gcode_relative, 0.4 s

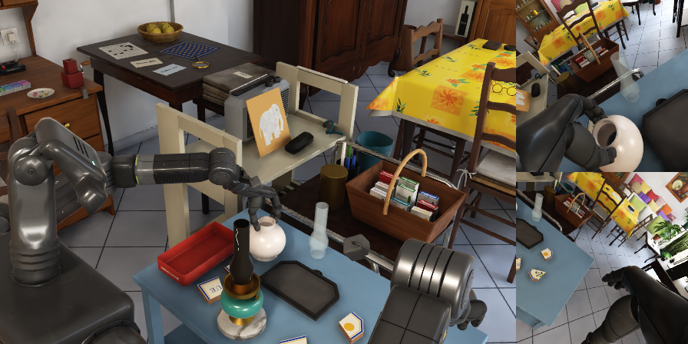R 362 -483 361, 0 0 -100, 100 0 0, 96, tips 15 -12 123, 21 106 124, 4 106 125, -13 107 122, -28 104 102. L 680 72 111, -2 -18 -98, -99 12 0, 42, tips 16 -17 124, 23 -75 126, 6 -74 125, -10 -42 56, -22 -41 51. Base. Camera -165 -614 919, 65 55 -51, 65 -76 2

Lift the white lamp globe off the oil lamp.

T1 G91 G1 X-0.3 Y0.0 Z0.1
T2 G91 G1 X0.0 Y-0.1 Z-5.7 A0.0 B0.0 C0.0 S27.1
